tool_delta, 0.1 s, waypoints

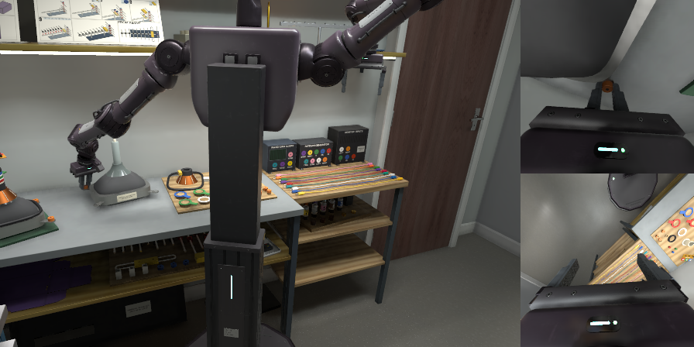R 357 155 1246, 0 100 0, -95 0 32, 110. L -740 616 1405, -27 94 20, -60 0 -80, 18. Base. Camera 661, 1 36 93, 100 -3 0

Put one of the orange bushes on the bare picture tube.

R499501500500501499500 L501500501500500499509 B500500500
